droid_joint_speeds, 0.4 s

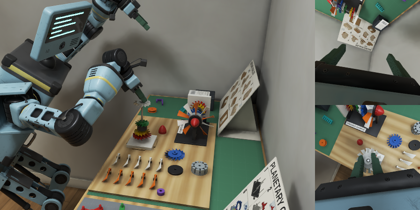R joints 128 48 -57 108 -99 98 38, 570 -229 1018, 51 17 -84, 31 -95 -1, 21. L joints 167 6 -73 56 -103 101 -131, 603 48 1267, 71 0 -71, 0 100 0, 110. Torso joints 260. Base. Camera 493 -1432 1503, 11 91 -39, 99 -11 2

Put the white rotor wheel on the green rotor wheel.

[-0.03, 0.04, -0.05, 0.05, -0.02, -0.07, 0.01, 1.00, -0.02, 0.01, 0.00, 0.03, 0.00, 0.00, 0.02, 0.00, 0.006, 0.000, 0.000, 0.000]
